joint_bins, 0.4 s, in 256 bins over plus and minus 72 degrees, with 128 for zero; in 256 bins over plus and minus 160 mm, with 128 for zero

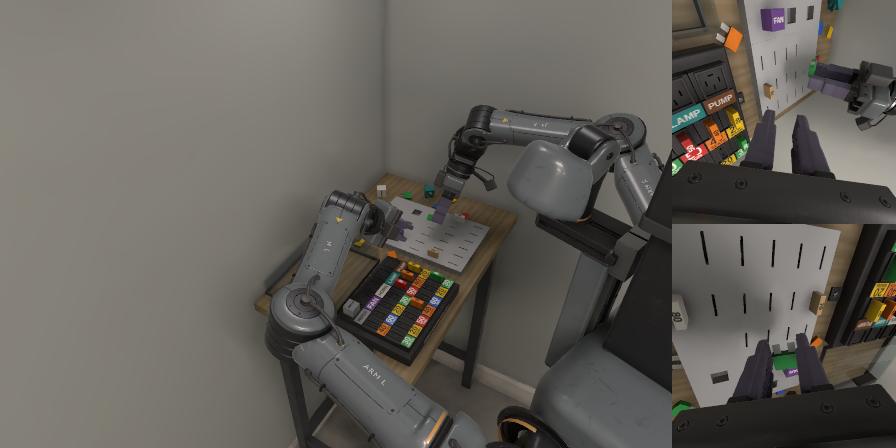R joints 114 38 -125 69 -60 46 95, 617 -276 90, 2 44 -90, -55 76 35, 28. L joints 104 16 -103 76 -35 33 -9, 585 -115 153, 0 -75 -66, 0 -66 75, 22. Torso joints 379. Base. Camera -74 531 948, 63 -44 -64, -61 -79 -7

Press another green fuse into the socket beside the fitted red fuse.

125 137 136 146 155 134 80 64 127 127 128 125 129 130 127 59 128 128 128 128
